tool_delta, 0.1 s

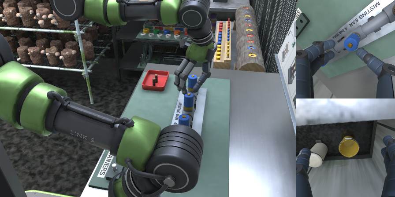R -42 530 294, 0 100 0, 98 0 -21, 126, tips 0 -75 146, 12 74 147, -12 74 147. L 106 465 703, -26 95 -17, 80 31 52, 38, tips 0 28 146, 12 -27 146, -12 -28 146. Base. Camera 617, -2 58 81, 100 4 0

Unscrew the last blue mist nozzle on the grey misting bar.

R500500500500500500500 L476475503500503509501t500500500i500500500m500501500 B500500500
